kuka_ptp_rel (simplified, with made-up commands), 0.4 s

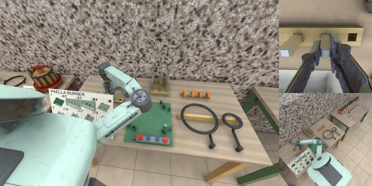R joints 56 105 -85 110 -75 90 54, 687 5 84, 0 0 -100, 2 -100 0, 15. Torso joints 611. Base. Camera 62 -330 785, 68 13 -72, 15 -99 -3

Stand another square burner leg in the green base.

PTP_REL {A1 0.62, A2 2.40, A3 3.30, A4 -1.84, A5 3.30, A6 2.68, A7 -0.91}
GRIP(0.0)
